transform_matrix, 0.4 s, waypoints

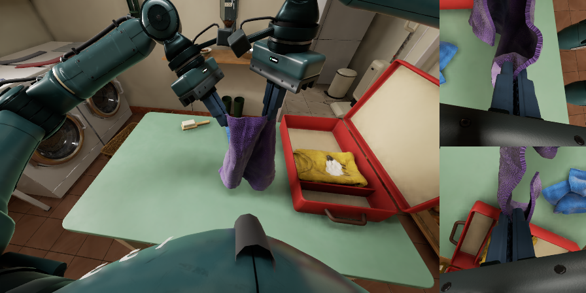R 411 -48 311, 0 1 -100, 76 65 1, 2. L 412 48 282, -17 -56 -81, -96 28 1, 3. Base. Head 9 46. Camera 109 12 508, 69 10 -72, 15 -99 0
right matrix: -0.647 0.762 0.001 0.411 0.762 0.647 0.012 -0.048 0.009 0.009 -1.000 0.311; gripper: 0.002
left matrix: -0.226 -0.959 -0.172 0.412 -0.778 0.284 -0.560 0.048 0.586 0.008 -0.810 0.282; gripper: 0.003
base: 0.000 0.000 0.000
head: 0.149 0.800

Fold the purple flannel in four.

right matrix: -0.434 0.901 0.003 0.411 0.901 0.434 0.012 -0.047 0.009 0.008 -1.000 0.307; gripper: 0.001
left matrix: -0.118 -0.990 -0.083 0.410 -0.823 0.144 -0.550 0.053 0.556 0.003 -0.831 0.299; gripper: 0.000
